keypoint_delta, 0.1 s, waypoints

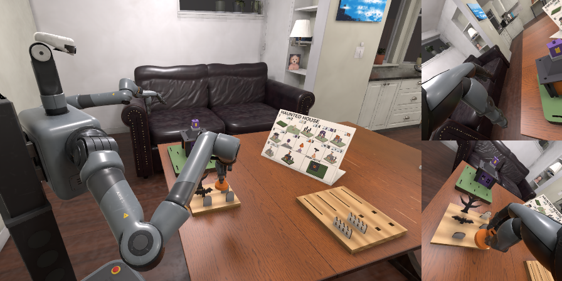R 45 503 754, 1 100 6, 6 -6 100, 15, tips 17 32 123, 25 63 125, 6 64 125, -14 43 56. L -320 400 1340, 23 94 25, -63 34 -69, 96, tips 17 13 122, 29 -106 123, 6 -107 125, -18 -107 121. Base. Camera 673, 0 42 91, 100 -1 0

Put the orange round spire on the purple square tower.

R492484526501500516500501486t504526490i499486495m500484493r500500500 L501500501499500498500502499 B499500500
